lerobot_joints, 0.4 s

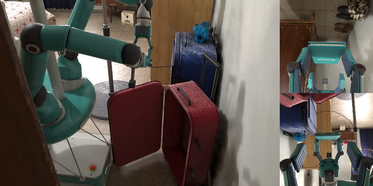R joints -4 19 93 37 70 -99, 480 -60 913, 0 81 -58, -100 0 0, 75. L joints -16 20 88 12 69 -79, 476 49 891, 0 -53 -85, 100 -1 0, 59. Torso joints 299. Camera 615 -963 1420, -12 80 -58, 99 14 -1
{"right_j1.pos": -4.3, "right_j2.pos": 18.7, "right_j3.pos": 92.6, "right_j4.pos": 36.6, "right_j5.pos": 70.0, "right_j6.pos": -99.1, "right_grip.pos": 78, "left_j1.pos": -15.6, "left_j2.pos": 20.3, "left_j3.pos": 87.8, "left_j4.pos": 12.4, "left_j5.pos": 69.2, "left_j6.pos": -79.3, "left_grip.pos": 61, "t1.pos": 298.5}

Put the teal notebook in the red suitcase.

{"right_j1.pos": -8.3, "right_j2.pos": 20.0, "right_j3.pos": 96.5, "right_j4.pos": 38.4, "right_j5.pos": 63.3, "right_j6.pos": -99.0, "right_grip.pos": 78, "left_j1.pos": -15.6, "left_j2.pos": 20.3, "left_j3.pos": 87.8, "left_j4.pos": 12.4, "left_j5.pos": 69.2, "left_j6.pos": -79.3, "left_grip.pos": 48, "t1.pos": 298.6}
